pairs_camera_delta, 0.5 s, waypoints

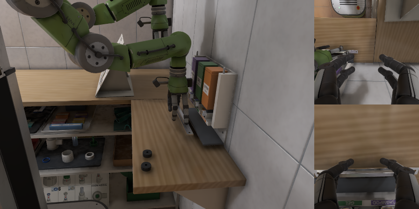R 76 31 836, 1 91 41, -12 -40 91, 60, tips 18 -37 146, 18 39 147, -18 75 145, -18 -77 145. L 17 -226 932, 7 91 40, -11 -39 91, 58, tips 18 37 146, 18 -37 146, -18 -37 146, -18 38 147. Base. Camera 404, 2 -92 -40

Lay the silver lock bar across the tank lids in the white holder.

R: position x=+8 y=-109 z=-71 rotation rx=+0.1 ry=-0.6 rz=+0.1 grip=+1 index index_x=+0 index_y=+0 index_z=+0 middle middle_x=+0 middle_y=-14 middle_z=+5 ring ring_x=+0 ring_y=+14 ring_z=+5 | L: position x=+0 y=+0 z=+0 rotation rx=+0.1 ry=+0.0 rz=+0.0 grip=-1 thumb thumb_x=+0 thumb_y=+0 thumb_z=+0 index index_x=+0 index_y=+0 index_z=+0 middle middle_x=+0 middle_y=+0 middle_z=+0 ring ring_x=+0 ring_y=+0 ring_z=+0 | base forward=+0 left=+0 turn_left=+0.0
